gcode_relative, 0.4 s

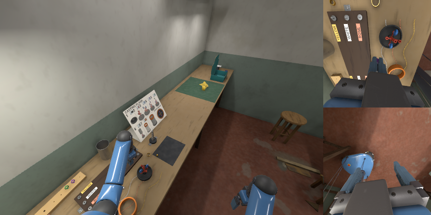R 368 -402 121, 0 0 -100, 0 -100 0, 94. L 579 201 148, -1 0 -100, -69 -72 0, 6. Base. Camera 117 1 911, 80 1 -60, 2 -100 0

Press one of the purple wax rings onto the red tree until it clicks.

T2 G91 G1 X21.8 Y-51.7 Z-26.3 A0.2 B-0.3 C-2.0 S0.0
